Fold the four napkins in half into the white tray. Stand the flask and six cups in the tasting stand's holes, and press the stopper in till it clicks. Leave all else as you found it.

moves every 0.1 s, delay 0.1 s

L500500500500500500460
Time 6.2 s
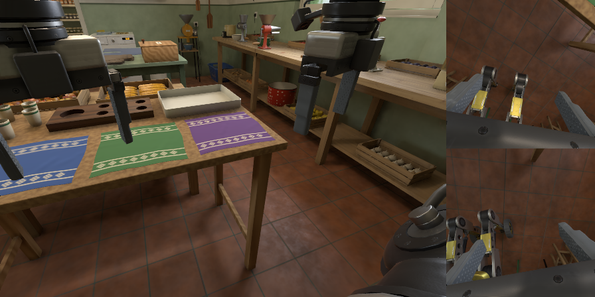C533 R540539331500600500577500564110e597493288 L454539306500600500576500565110e418497245 E460532

L498500500500502500460
L495501499500504500460
L492502498500506500480
L490503498500508500500
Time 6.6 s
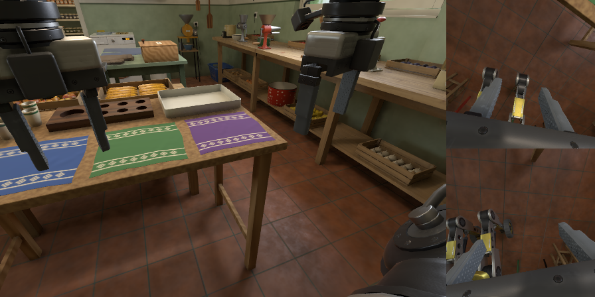C533 R540539331500600500577500564110e597493288 L452539306500600500579500561049e417497245 E460532

L489503498500509500500
L487503498500510500500
L485503498500512500500
L484504497500514500500
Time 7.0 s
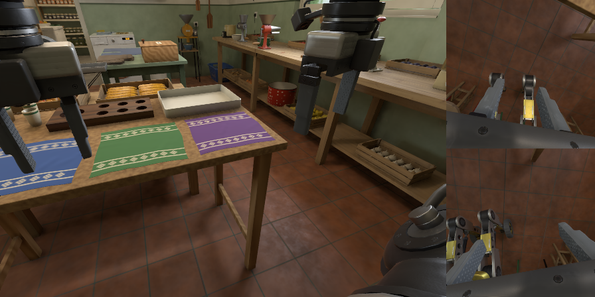C533 R540539331500600500577500564110e597493289 L447541305500600500587500549050e413499243 E460532

L482505497500515500500
L480505497500516500500
L479505496500517500500
L478505496500517500500
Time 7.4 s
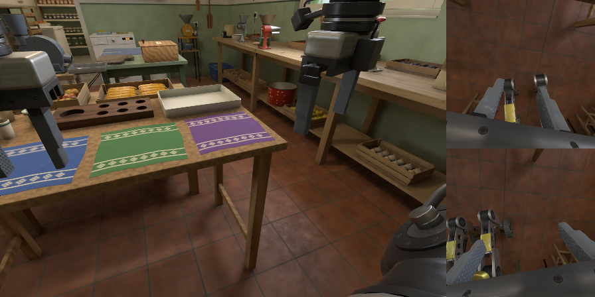C533 R540539331500600500577500564110e597493288 L439543304500600500596500527050e408502241 E460532

L478505496500517500500e489504491
L478506496500518500500
L478505496500518501500
L478505496500518501500
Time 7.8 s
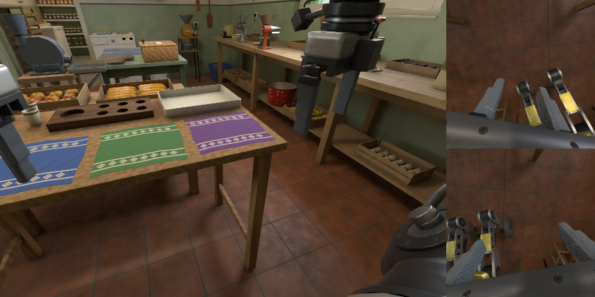C533 R540539331500600500577500564110e597493289 L429545302500600500600500501050e403505237 E460532

L479505496500518500500
L479506496500518500500
L478506497500517500500
L478505497500517500500
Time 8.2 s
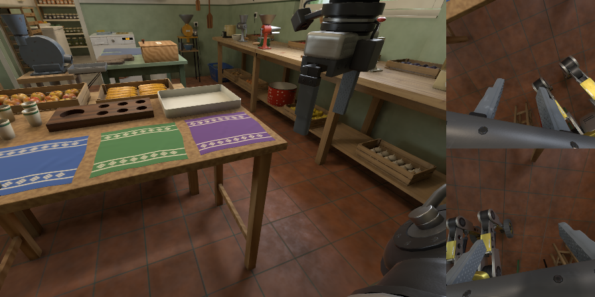C533 R540539331500600500577500564110e597493289 L420548300500600500596500474050e399509233 E460532

L478505496500518500500
L478505496500518500500
L478506496500518500500e494503493
L478505496500518501500
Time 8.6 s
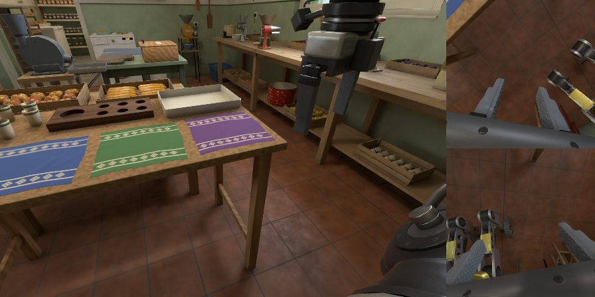C533 R540539331500600500577500564110e597493289 L410550298501600500586500449050e395512230 E460532

L479505496500518501500
L479505497500517500500
L478505497500517500500
L478506496500518500500
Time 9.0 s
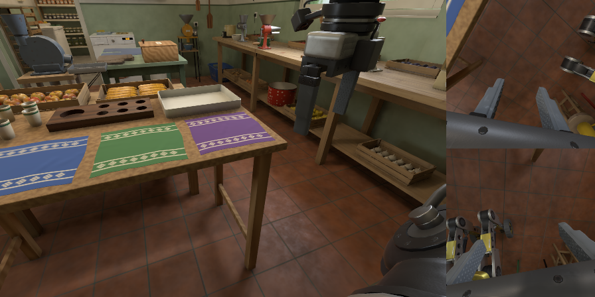C533 R540539331500600500577500564110e597493288 L401552297500600500569500428050e393514227 E460532

L479506496500518500500
L479505496500517500500
L479505496500516500500
L481504497500516501500
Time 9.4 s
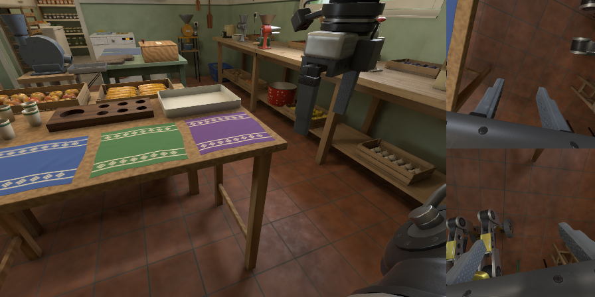C533 R540539331500600500577500564110e597493289 L391555295501600500548500412050e391517225 E460532

L483504497500514501500
L485504497500512500500
L487503498500511500500
L489503498500510500500
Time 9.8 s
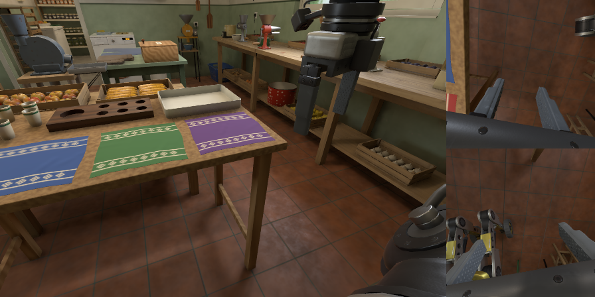C533 R540539331500600500577500564110e597493289 L384556294500600500529500404050e390519224 E460532

L490502498500508500500
L491502499500506500500
L495501500500504500500
hold
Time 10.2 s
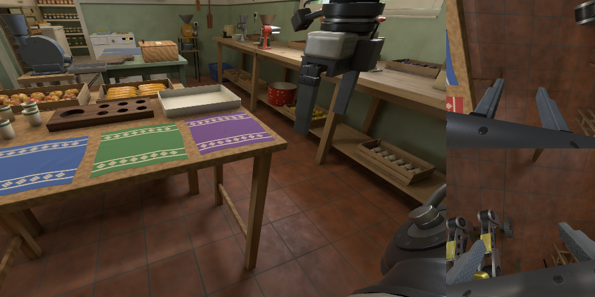C533 R540539331500600500577500564110e597493289 L380557293500600500518500402050e389520224 E460532

hold
hold
Le501495499
R500502502500500502500
R501504504499501504500e506511504
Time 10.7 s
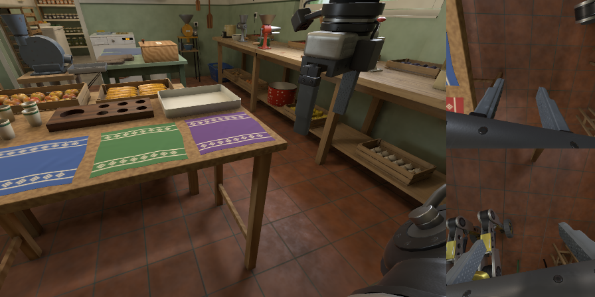C533 R540539331500600500577500564110e597493289 L380557293500600500517500401050e389519224 E460532

R500505506499501506500e509517507
R499507507498501508500e510522509
R497510509498501509500e510526512
R495512510498500510500e509530515
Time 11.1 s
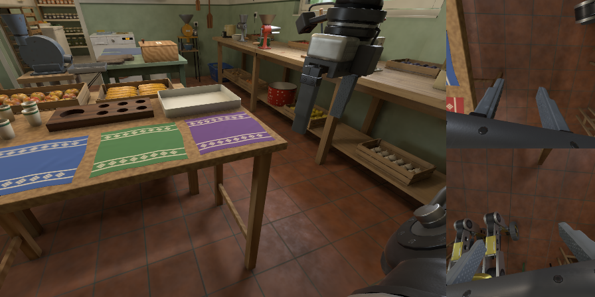C533 R540541334491600498577508563110e601500291 L380557293500600500517500401050e390518224 E460532

R491513511497499511500e507533518
R487514512497499511500e503536522
R481515512497498511500e499538525
R475515511497496511500e493537528
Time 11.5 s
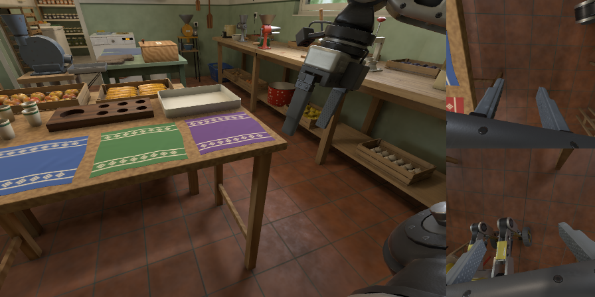C533 R536547339475597494574523563110e604515299 L380557293500600500517500402050e389518223 E460532

R469515510497494510500e487536531
R463513509497492509500e481534535
R457510507498491507500
R453506503500490506500e468524536
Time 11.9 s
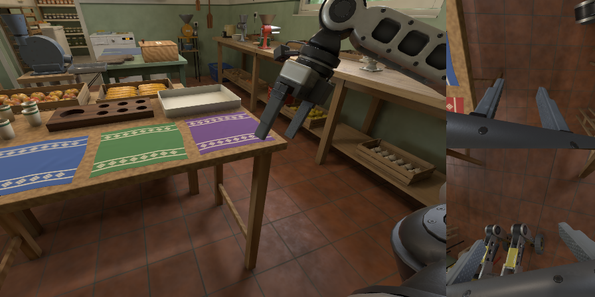C533 R523553343462591486564537568110e598531312 L380557293500600500517500402050e389518223 E460532

R451504499501489504500e465517533
R451502496502487501500e460508531 Le500500500
R453500493503486498500e458500529
R457499490505486495500e457496525
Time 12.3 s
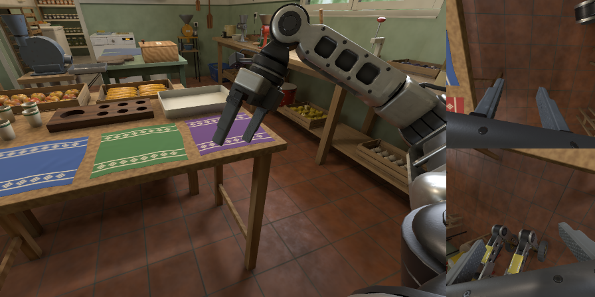C533 R501555343460589480549540578110e582539327 L380558293500600500517500402050e389519223 E460532

R463499489507486493500e457491521
R468499489508486491500e459485516 Le500499501
R474499489509487490500e463481511
R480498491510488489500e464481508
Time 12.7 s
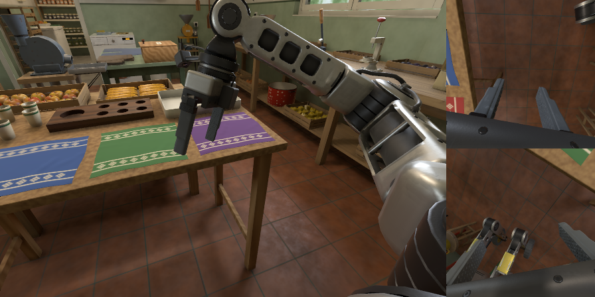C533 R485555338474595481534527590110e563534336 L380557293500600500517500402050e389518223 E460532

R485497493510490489500e470479504
R488497495509492490500e473482502
R491496497508494492500e478484500
R494496498506495494500e484486499 L500499500
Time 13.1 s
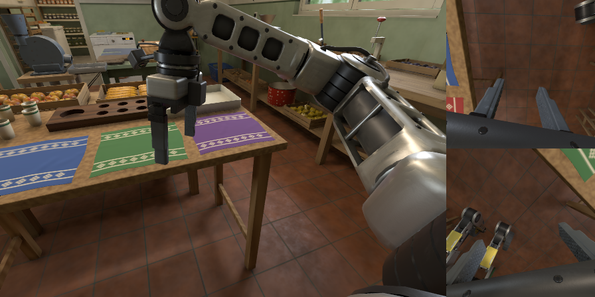C533 R477554335492599493522509597110e549526339 L380557293500600500517500402050e390518223 E460532

R496497499505497495500e489490499
R498499499503498497500
hold
hold
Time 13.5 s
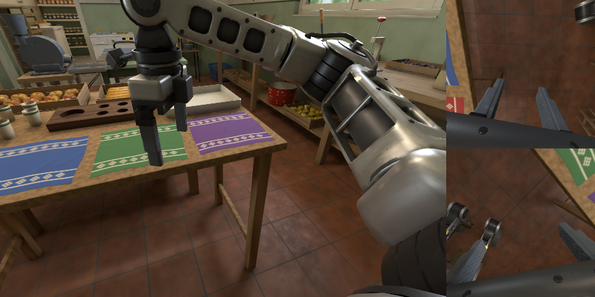C533 R475552334500600500517500598110e543521338 L380557293500600500517500401050e390518223 E460532

hold
hold
B503500503
B513500512
R499500501 B526501524
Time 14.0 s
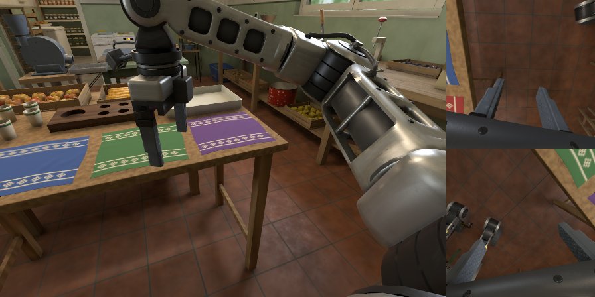C533 R475552334500600500517500599110e544521338 L380557293500600500517500402050e390518224 E460532

R497501501 L498502500 B540501536
B550502546
B557503552
B560503555
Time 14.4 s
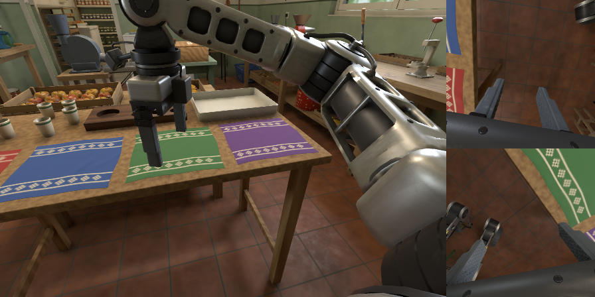C533 R475552334500600500517500599110e547521335 L379557293500600500517500402050e391518223 E460532

B560503555
B556503552
B549502546
B539501537
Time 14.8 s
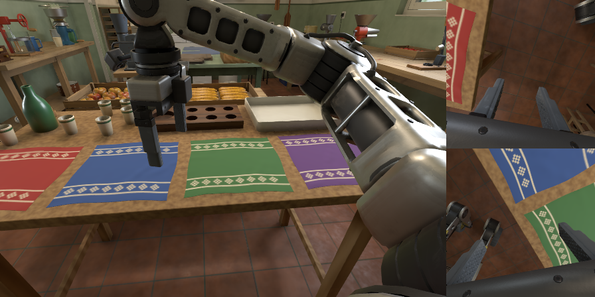C533 R475553334500600500517500599110e547521335 L380558293500600500517500402050e391518223 E460532

B527501526
B514501513
R502499499 L501499500 B507500502
R502499500 B513500494
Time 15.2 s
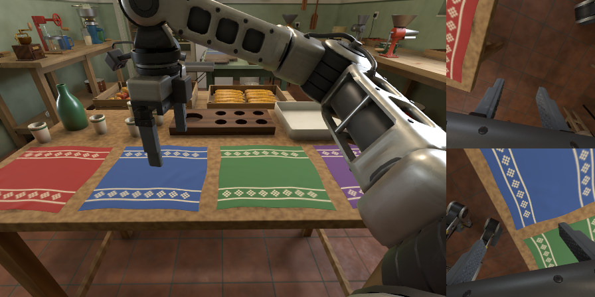C533 R475553334500600500517500599110e543521338 L380558293500600500517500402050e390518223 E460532

L501500501 B527499488
B541499484
B552499481
B559499479
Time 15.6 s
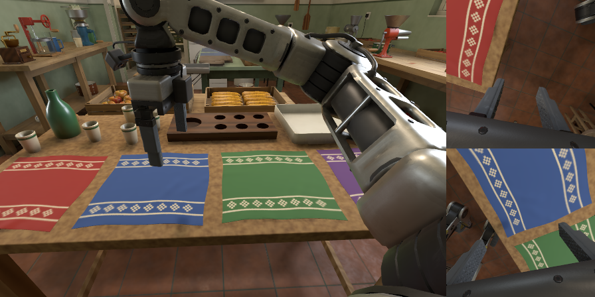C533 R475552334500600500517500599110e544521337 L380557293500600500517500402050e391518220 E460532

B562499477
L500500501 B560499477
R501500500 B556499479
B548499482
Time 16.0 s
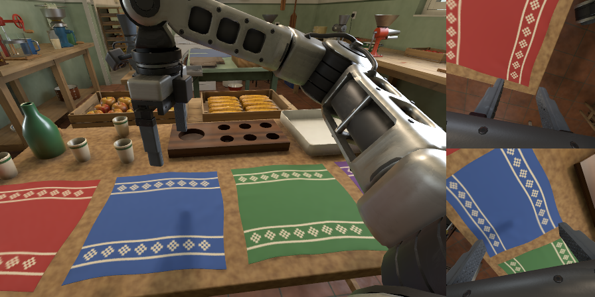C533 R475552334500600500517500599110e544521336 L380557293500600500517500402050e392518220 E460532

R500500499 L500500499 B538499486
B525500490
B511500495
hold
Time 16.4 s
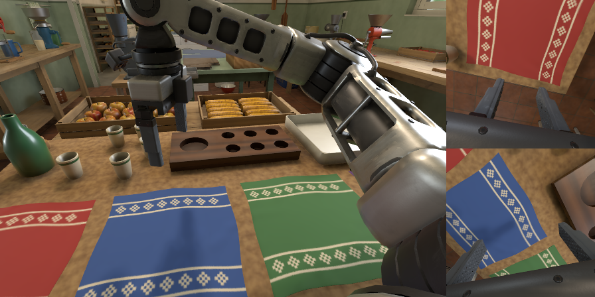C533 R475553334500600500517500599110e544521338 L380558293500600500517500401050e390518222 E460532

hold
hold
hold
hold
hold
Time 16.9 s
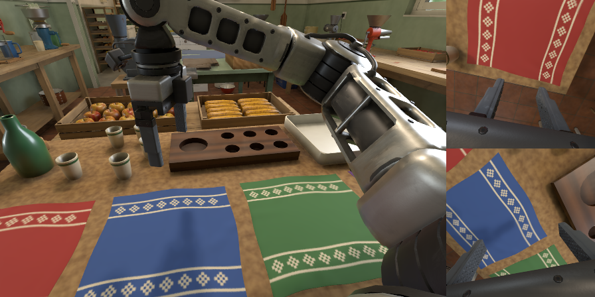C533 R475552334500600500517500599110e543521338 L380557293500600500517500402050e389518223 E460532

E513501
E540502
E574504
E605505
E625507
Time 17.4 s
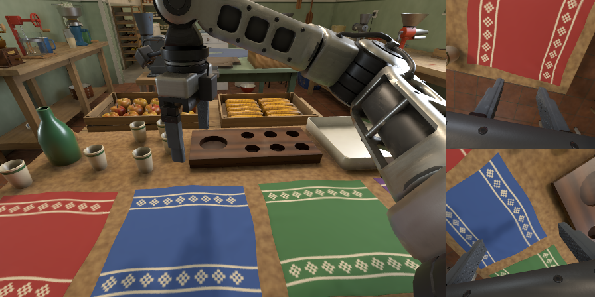C533 R490552337500600500531500595110e558521331 L390557309500600500503500400050e390518239 E468533

E632507
E622507
E598505
E563503
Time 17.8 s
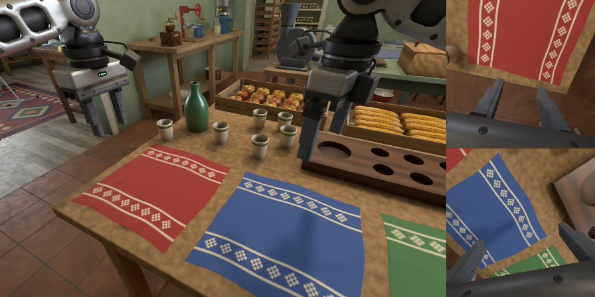C535 R548552326500600500576500566110e603521286 L448557354500600500451500413050e412518294 E499534

hold
hold
hold
hold
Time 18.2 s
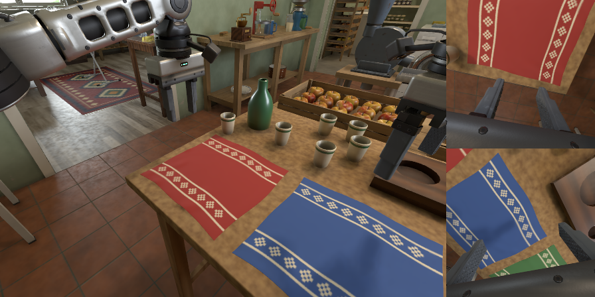C535 R568551313500600500588500548110e614520263 L476556363500600500434500425050e428517312 E512535

hold
hold
R493502502500499500460e497495502 L501503500
R486505505500497500460e493491506 L501506500
R480506507500496500460e490494511 L502508501
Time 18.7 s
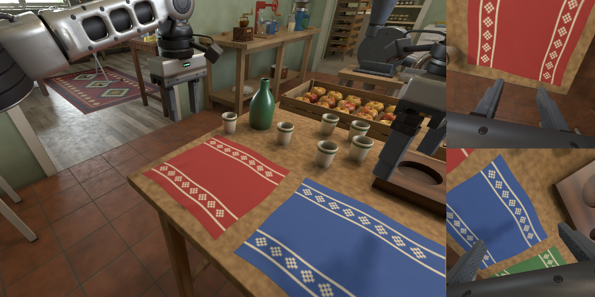C535 R566552314500600500587500549093e613519263 L477557363500600500433500426050e428517312 E512535

R475508508500496500472e487497515 L502510501
R469511510500495500500 L502513500
R464511513500494500500 L502515501
R462512513500493500500 L502515501
